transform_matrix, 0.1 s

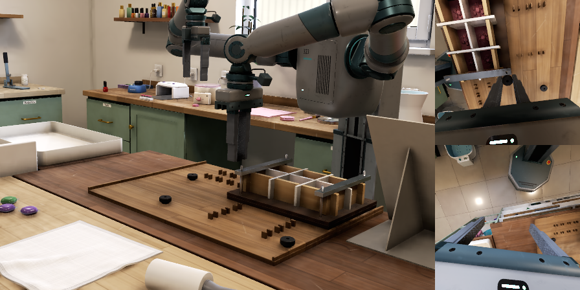R 468 -232 273, 0 0 -100, 0 100 0, 128. L 606 318 126, 0 0 -100, 94 35 0, 28. Base. Camera 1249 1432 425, -46 -87 -21, -89 46 3
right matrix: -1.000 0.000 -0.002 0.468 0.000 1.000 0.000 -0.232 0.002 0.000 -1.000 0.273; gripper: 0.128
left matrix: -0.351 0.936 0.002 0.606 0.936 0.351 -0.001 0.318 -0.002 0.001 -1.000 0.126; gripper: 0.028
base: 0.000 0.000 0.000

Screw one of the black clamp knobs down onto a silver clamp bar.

right matrix: -1.000 0.000 -0.001 0.468 0.000 1.000 0.000 -0.232 0.001 0.000 -1.000 0.273
left matrix: -0.400 0.917 0.001 0.604 0.917 0.400 -0.001 0.323 -0.002 0.000 -1.000 0.125; gripper: 0.000
